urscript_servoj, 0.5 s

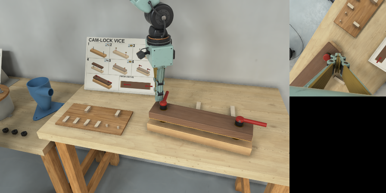R joints -31 54 85 -1 42 5, 794 460 959, 0 -2 -100, -46 89 -2, 0. Torso joints 242. Camera 975 -331 1490, -25 80 -55, 96 27 -4
servoj([-0.5465, 0.9355, 1.4839, -0.0232, 0.7289, 0.0815])
rq_move(255)
set_torso([0.242])

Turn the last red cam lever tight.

servoj([-0.4467, 0.9723, 1.3921, 0.0009, 0.7743, -0.0280])
